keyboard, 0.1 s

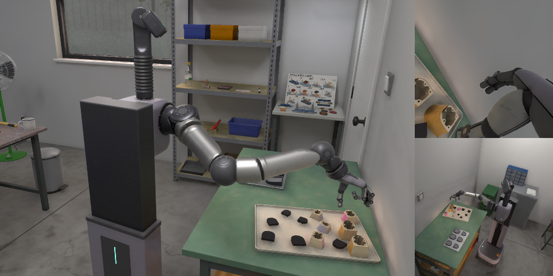R 467 522 911, 12 99 -9, 99 -12 -7, 66, tips 13 0 105, 20 78 105, 5 79 105, -9 34 55. Base. Camera 1505, 1 33 94, 100 -2 0

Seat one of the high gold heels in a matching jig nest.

> d6 f7 s12 e1 x1
